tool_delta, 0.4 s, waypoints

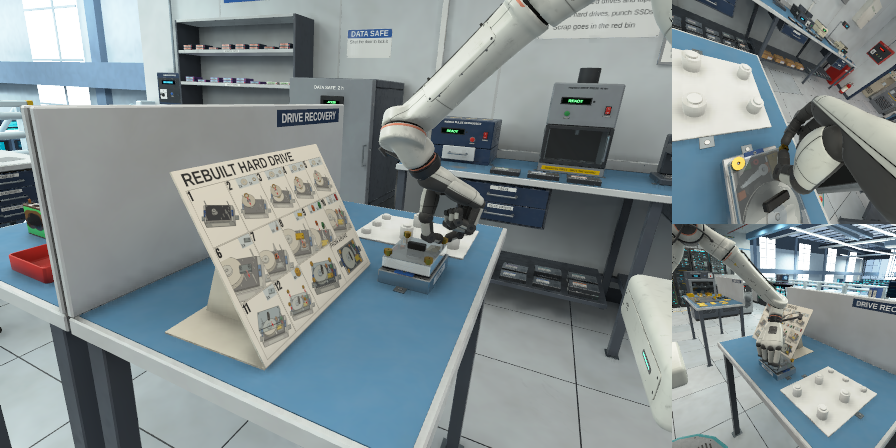R 260 315 854, 3 100 2, 95 -3 31, 0, tips 23 51 154, 27 82 157, 9 62 92, -14 58 82, -30 58 74. Base. Camera 369, 1 31 95, 100 -4 0

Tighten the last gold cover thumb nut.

R501498500499496600500t504519491i502483490m500502497r499502497l500501498 B500500500
